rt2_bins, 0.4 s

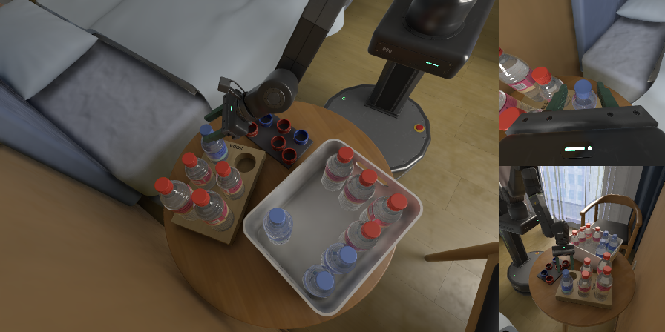R 683 -365 882, 47 -70 -54, -83 -56 0, 57. Camera 899 -9 1450, -28 -32 -90, -54 83 -12

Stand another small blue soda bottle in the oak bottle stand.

0 132 185 158 128 128 132 124
